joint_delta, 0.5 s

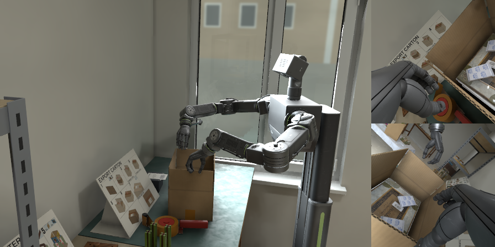R joints 74 47 -77 85 117 -55 -54, 563 -136 1087, 4 21 -98, 21 95 21, 81, tips 13 -10 103, 18 90 104, 4 90 106, -10 90 102, -23 85 87. L joints 73 56 -80 115 -126 60 -136, 530 162 1078, 4 -2 -100, -93 38 -4, 22, tips 13 -22 105, 17 -56 105, 3 -57 105, -10 -57 102, -23 -59 92. Torso joints 842. Base. Camera 675 1674 1714, -6 -96 -26, -100 6 2

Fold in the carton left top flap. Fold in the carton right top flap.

R492425471467443528538500t500500500i500500500m500500500l499503498 L474410477482440543567499t500500500i500500500m500501500r500500500l500500500
